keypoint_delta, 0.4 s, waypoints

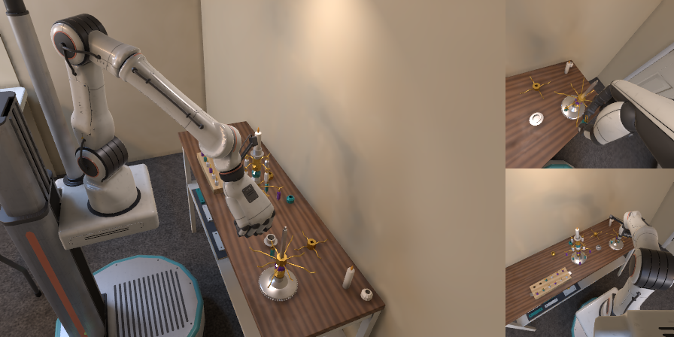R 18 729 678, -10 98 20, 71 21 -68, 0, tips 29 51 177, 30 83 178, 8 57 91, -14 54 84, -30 54 77. Base. Camera 945, 2 60 80, 100 -3 0

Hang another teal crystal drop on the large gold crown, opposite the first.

R597536382462496481477501489t500503499i500497499m499500500r500500499l501500501 B500500500
